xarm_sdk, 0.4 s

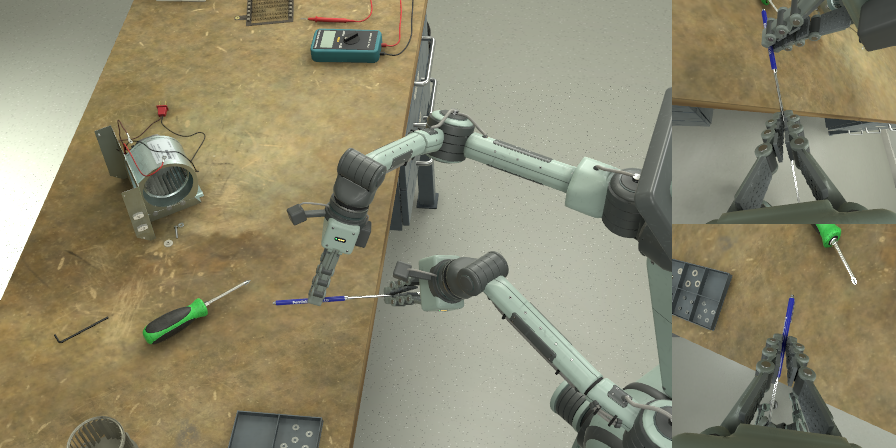R 601 -420 987, 47 -1 -88, -57 -76 -30, 7. L 501 -337 976, 20 -68 -70, -50 -69 53, 2. Camera 1144 636 2452, -33 -59 -74, -81 58 -10
right.set_servo_cartesian([600.9, -420.1, 986.6, -161.4, -21.3, -43.9])
right.set_gripper_position(53)
left.set_servo_cartesian([500.8, -337.5, 976.3, 143.1, -28.6, -16.2])
left.set_gripper_position(17)

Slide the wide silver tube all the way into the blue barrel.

right.set_servo_cartesian([600.9, -420.1, 986.6, -161.4, -21.2, -43.8])
right.set_gripper_position(0)
left.set_servo_cartesian([526.4, -356.5, 975.5, 143.0, -28.7, -16.2])
left.set_gripper_position(0)
